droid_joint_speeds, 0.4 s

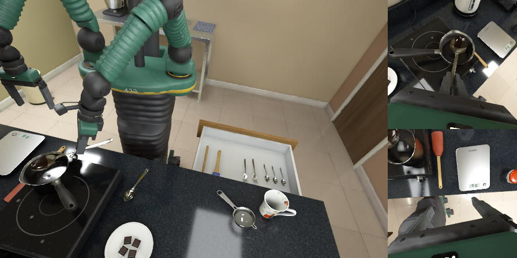R joints 23 8 -6 131 1 41 -29, 334 -344 357, 0 0 -100, 0 -100 0, 110. L joints -4 38 30 101 -7 26 148, 512 -97 328, 18 -37 -91, -89 -45 0, 12. Torso joints 787. Base. Camera 934 259 881, -72 4 -69, -4 99 11

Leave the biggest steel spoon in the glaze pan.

[0.00, -0.01, 0.00, 0.00, 0.00, 0.00, 0.01, 0.00, -0.58, 0.33, -0.35, -0.84, -0.24, 0.92, 0.38, 1.00, 0.000, 0.000, 0.000, 0.000]
